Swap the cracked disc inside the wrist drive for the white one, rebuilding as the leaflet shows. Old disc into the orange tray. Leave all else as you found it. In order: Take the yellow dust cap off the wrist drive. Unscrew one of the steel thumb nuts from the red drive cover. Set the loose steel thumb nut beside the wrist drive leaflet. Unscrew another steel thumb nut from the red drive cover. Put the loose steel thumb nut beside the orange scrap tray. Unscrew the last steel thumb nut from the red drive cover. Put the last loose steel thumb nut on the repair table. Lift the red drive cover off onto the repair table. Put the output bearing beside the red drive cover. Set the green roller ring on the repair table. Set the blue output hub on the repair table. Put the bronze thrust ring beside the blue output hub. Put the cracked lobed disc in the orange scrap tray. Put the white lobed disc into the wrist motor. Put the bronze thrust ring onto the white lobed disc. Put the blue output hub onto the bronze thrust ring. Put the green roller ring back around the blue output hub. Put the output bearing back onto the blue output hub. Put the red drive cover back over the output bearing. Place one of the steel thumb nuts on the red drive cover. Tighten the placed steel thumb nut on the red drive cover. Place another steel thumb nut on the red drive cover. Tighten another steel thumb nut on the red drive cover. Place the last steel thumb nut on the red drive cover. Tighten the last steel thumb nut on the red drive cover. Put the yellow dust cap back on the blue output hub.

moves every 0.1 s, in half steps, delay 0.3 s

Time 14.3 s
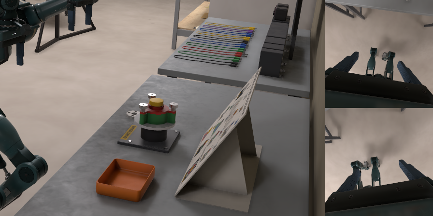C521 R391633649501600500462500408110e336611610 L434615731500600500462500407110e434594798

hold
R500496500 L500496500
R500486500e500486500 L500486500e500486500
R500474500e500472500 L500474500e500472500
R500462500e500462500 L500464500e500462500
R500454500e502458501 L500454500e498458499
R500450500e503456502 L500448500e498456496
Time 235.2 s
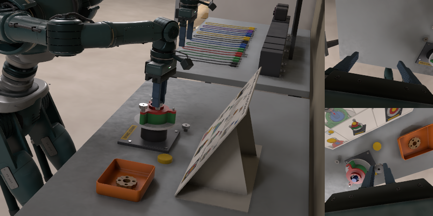C521 R509637611500600499472499404025e451580561 L532622730500600500472500404110e481576785

R490506601501428498500
R491506599503430500500
R492504590502436501500
R495502573500448500500
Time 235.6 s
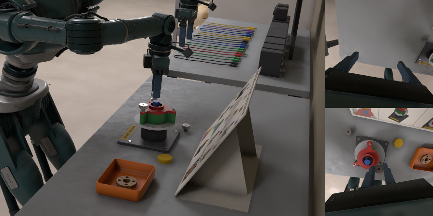C521 R507638633500600499527499404025e462581573 L532622730500600500472500404110e481576785

R496502551501464498500
R498502528501482498500
R499500509500494500500
hold
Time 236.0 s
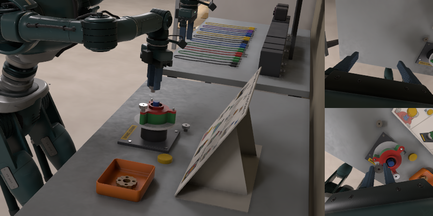C521 R505639649500600500562500422025e468582584 L532622730500600500472500404110e481576785

hold
R500516500500486500500
R500530500502472501500e502508501
R500532500502476501500e502510501
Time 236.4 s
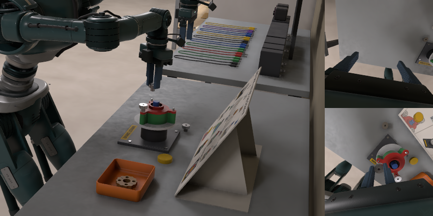C521 R505639651500600500564500423025e469582585 L532622730500600500472500404110e481576785

R502524501501486498500
R499522502
R500518500
R500510500
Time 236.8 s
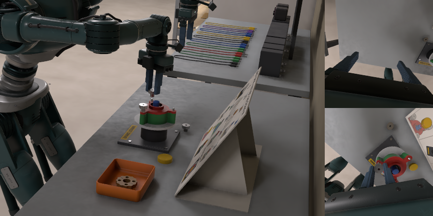C521 R505645651500600500576500435025e469584585 L532622730500600500472500404110e481576785

hold
hold
R501504498500548500500
R501504498500598500500
R500504500499616502500
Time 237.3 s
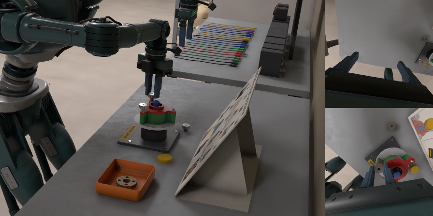C521 R505647651500600500576500435025e469585585 L532622730500600500472500404110e481576785

R500504500499618502500
R500504500497620500500
R500504500497618500500
R502504501497618500500
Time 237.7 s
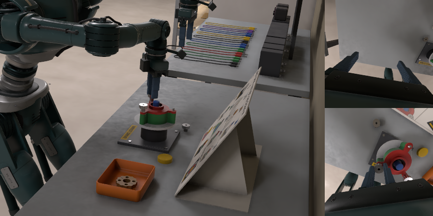C521 R505647651500600500518500402025e469585585 L532622730500600500472500404110e481576785

R502502501500620500500
R502502501498620499500
R502502501497618500500
R502502501500618500500e500488503
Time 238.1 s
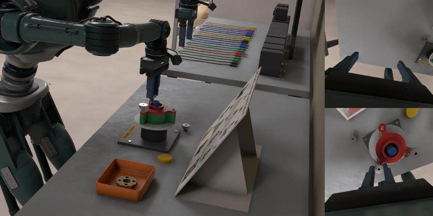C521 R505648651500600500435500424025e469585585 L532622730500600500472500404110e481576785

R502502501500618500500
R502502501498618499500
R503502502498618499500
R503502502500620500500
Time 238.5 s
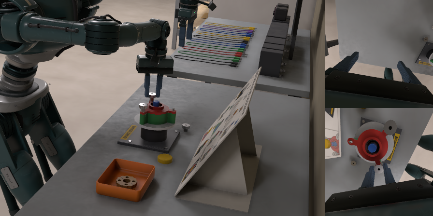C521 R505648651500600500400500502025e469583585 L532622730500600500472500404110e481576785

R503502502500618500500
R503502502498618499500
R503502502498618499500
R503502502498620499500
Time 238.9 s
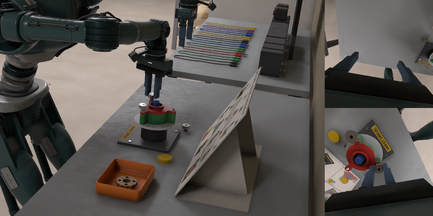C521 R505648651500600500438500578025e469582585 L532622730500600500472500404110e481576785

R504502501497618500500
R504502501497618500500
R504502501498618499500
R503502500498618499500
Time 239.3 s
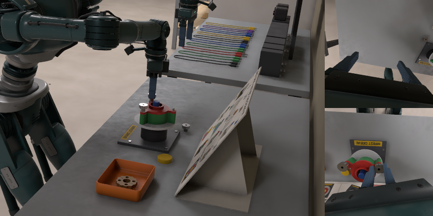C521 R505648651500600500521500598025e469581585 L532622730500600500472500404110e481576785

R503502500497618500500
R503502500497620500500
R503502500497612500515e499482504
R503502500499570502508
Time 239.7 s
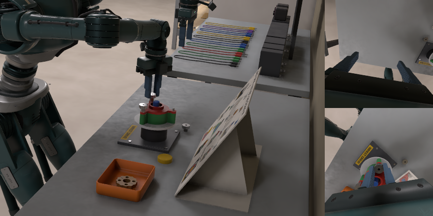C521 R505648651500600501589500546025e469580585 L532622730500600500472500404110e481576785

hold
R500500500500504500500
R500500500500492500500
R500500500500450500500
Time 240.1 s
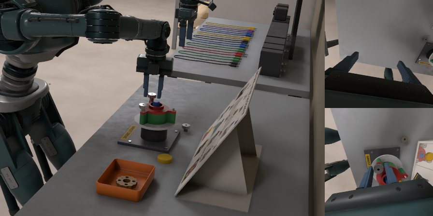C521 R505648651500600500599500483033e469578586 L532622730500600500472500404110e481576785

R499500502500406500500
R498500499500388500500
R500500500501384498500
R500500500503384500500
